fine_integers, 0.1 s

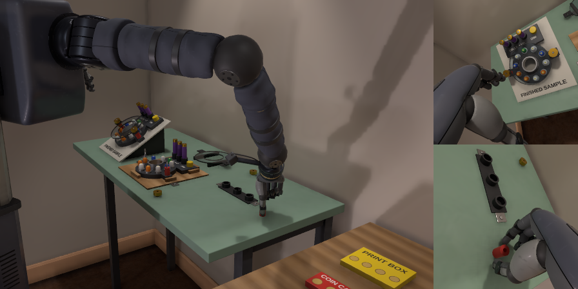R 395 -489 25, -1 0 -100, 91 42 -1, 16, tips 15 25 124, 15 69 126, 6 44 74, -10 40 66, -21 39 60. L 461 315 273, 1 0 -100, -99 17 -1, 96, tips 15 12 123, 21 -106 124, 4 -106 125, -13 -107 122, -28 -104 102. Base. Camera -576 -920 526, 82 49 -29, 52 -86 1
39461,-48893,2533,-16865,-26436,64,1594,1520,2531,12427,1477,6897,12578,642,4353,7376,-990,4009,6607,-2106,3936,5951,46080,31493,27349,-20221,23993,-74,9600,1511,1200,12309,2107,-10567,12423,401,-10621,12529,-1251,-10689,12155,-2812,-10439,10221,0,0,0

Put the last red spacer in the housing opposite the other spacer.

39530,-48845,2429,-16869,-26454,50,1563,1507,2549,12432,1462,6852,12570,607,4404,7322,-992,4009,6604,-2076,3938,5967,46117,31496,27338,-20221,23993,-70,9600,1511,1200,12309,2107,-10567,12423,401,-10621,12529,-1251,-10689,12155,-2812,-10439,10221,3,-1,2
